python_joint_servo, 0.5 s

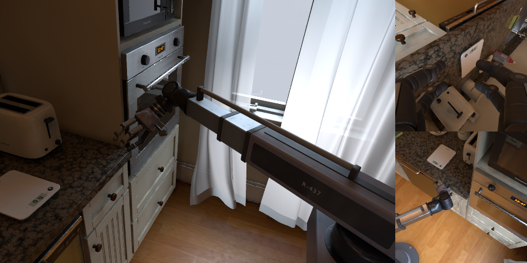R joints 30 85 137 52 -83 -111, 778 -204 1067, 50 61 -62, 0 71 70, 43, tips 18 -30 147, 18 29 146, -18 29 146, -18 -29 147. Torso joints 889. Camera 307 539 1649, 23 -82 -52, -94 -32 8
arm.servo_j([0.529, 0.085, 0.137, 0.901, -1.452, -1.945])
arm.gripper.move(0.043)
arm.move_thumb(0.018, -0.030, 0.147)
arm.move_index(0.018, 0.029, 0.146)
arm.move_middle(-0.018, 0.029, 0.146)
arm.move_ring(-0.018, -0.029, 0.147)
torso.move(0.889)

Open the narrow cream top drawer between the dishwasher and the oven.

arm.servo_j([0.529, 0.085, 0.137, 0.900, -1.452, -1.944])
arm.move_index(0.018, 0.030, 0.147)
arm.move_middle(-0.018, 0.030, 0.147)
arm.move_ring(-0.018, -0.030, 0.147)
torso.move(0.857)
